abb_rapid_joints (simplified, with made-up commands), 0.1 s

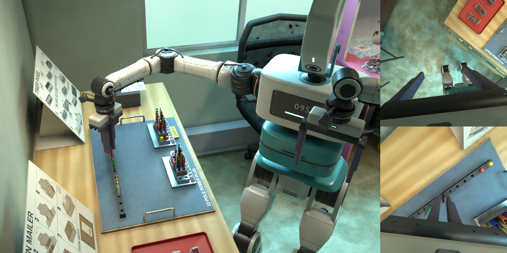R joints 79 89 -77 81 -91 92 -99, 372 -612 85, 0 0 -100, -100 -2 0, 17. L joints 135 35 -98 106 -50 98 -109, 350 130 314, 0 0 -100, 0 -100 0, 128. Torso joints 311. Base. Camera 1253 233 1035, -71 -40 -58, -51 86 2
T_ROB_R: MoveAbsJ [78.7,88.6,-76.7,80.8,-90.8,91.8,-99.1], v10, fine, tool0;
T_ROB_R: g_MoveTo 17.5;
T_ROB_L: MoveAbsJ [135.0,35.4,-98.1,106.2,-49.8,97.6,-109.0], v10, fine, tool0;
T_ROB_L: g_MoveTo 128.0;
Set_torso [310.7];
Set_base [0.0,0.0,0.0];

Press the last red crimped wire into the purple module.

T_ROB_R: MoveAbsJ [78.6,88.8,-76.7,80.9,-90.7,91.7,-99.1], v10, fine, tool0;
T_ROB_R: g_MoveTo 1.1;
Set_base [-0.3,0.0,0.0];
